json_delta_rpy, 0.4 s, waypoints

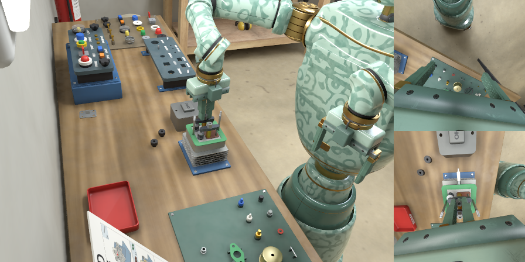R 448 -217 145, 0 -1 -100, -99 11 0, 13. L 339 137 198, 0 -1 -100, 0 100 -1, 110. Base. Camera 957 372 740, -48 -59 -65, -80 59 6

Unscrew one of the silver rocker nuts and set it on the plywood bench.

{"right": {"position": {"x": 0.5, "y": 0.0, "z": -0.4}, "rotation": {"roll": 0.8, "pitch": 0.5, "yaw": 50.8}, "grip": 0.00}, "left": {"position": {"x": 0.2, "y": 0.3, "z": -0.1}}}
